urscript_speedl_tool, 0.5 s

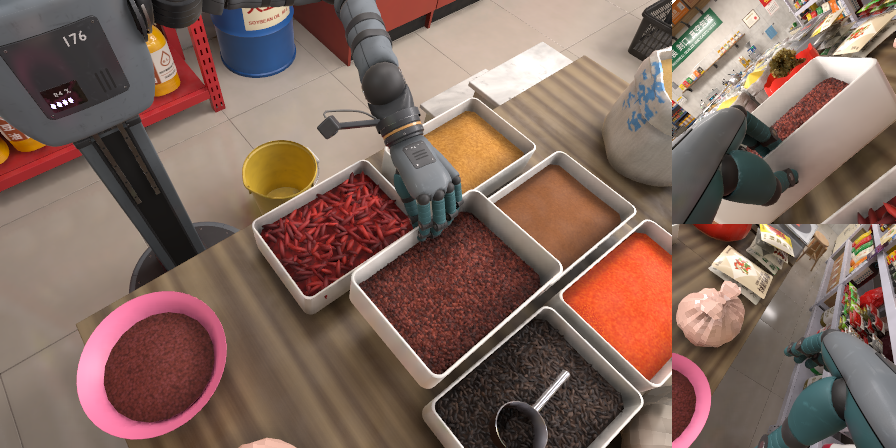R -321 382 59, 0 100 0, 59 0 -81, 96, tips 15 -12 123, 21 106 124, 4 106 125, -13 107 122, -28 104 102. L 141 559 333, 19 91 -37, -39 42 82, 0, tips 15 -40 124, 20 -55 125, 5 -52 125, -14 -49 121, -26 -54 108. Camera 695, 2 85 52, 100 -2 0

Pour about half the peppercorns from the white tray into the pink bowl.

speedl(in_tool([0.000, 0.000, 0.000, 0.00, 0.00, 0.00]), a=5) # right
rq_move(0) # right
set_thumb([0.000, 0.000, 0.000]) # right
set_index([0.000, 0.000, 0.000]) # right
set_middle([0.000, 0.000, 0.000]) # right
set_ring([0.000, 0.000, 0.000]) # right
set_little([0.000, 0.000, 0.000]) # right
speedl(in_tool([-0.001, 0.036, 0.077, -0.14, 0.03, -0.03]), a=5) # left
rq_move(255) # left
set_thumb([0.000, 0.000, 0.000]) # left
set_index([0.000, 0.000, 0.000]) # left
set_middle([0.000, 0.000, 0.000]) # left
set_ring([0.001, 0.003, -0.002]) # left
set_little([-0.003, -0.006, 0.003]) # left
